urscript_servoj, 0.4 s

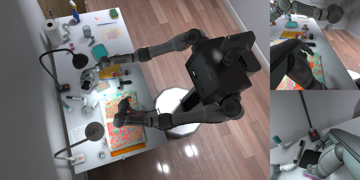R joints 38 21 60 32 -44 46, 891 -318 75, 39 60 -70, 83 -55 -2, 29, tips 18 24 148, 19 87 149, 7 53 75, -12 52 66, -26 49 61. L joints 50 -5 53 57 -112 -38, 580 -41 103, -66 -5 -75, -7 100 0, 72, tips 18 6 148, 18 -117 149, 8 -52 88, -12 -48 78, -26 -47 71. Torso joints 721. Camera 810 355 1497, -19 -34 -92, -95 30 8
servoj([0.6677, 0.3701, 1.0425, 0.5666, -0.7612, 0.8062]) # right
rq_move(191) # right
set_thumb([0.018, 0.024, 0.148]) # right
set_index([0.019, 0.087, 0.149]) # right
set_middle([0.007, 0.053, 0.075]) # right
set_ring([-0.012, 0.052, 0.066]) # right
set_little([-0.026, 0.049, 0.061]) # right
servoj([0.8722, -0.0840, 0.9294, 0.9944, -1.9551, -0.6603]) # left
rq_move(93) # left
set_thumb([0.018, 0.006, 0.148]) # left
set_index([0.018, -0.117, 0.149]) # left
set_middle([0.008, -0.052, 0.088]) # left
set_ring([-0.012, -0.048, 0.078]) # left
set_little([-0.026, -0.047, 0.071]) # left
set_torso([0.721])

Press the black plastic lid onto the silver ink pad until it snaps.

servoj([0.7166, 0.3448, 0.8548, 0.6080, -0.6299, 0.7180]) # right
rq_move(224) # right
set_thumb([0.019, 0.040, 0.145]) # right
set_index([0.020, 0.072, 0.146]) # right
set_middle([0.007, 0.053, 0.076]) # right
set_ring([-0.012, 0.051, 0.067]) # right
set_little([-0.025, 0.049, 0.061]) # right
servoj([0.8717, -0.0841, 0.9305, 0.9947, -1.9557, -0.6594]) # left
rq_move(92) # left
set_little([-0.025, -0.047, 0.071]) # left
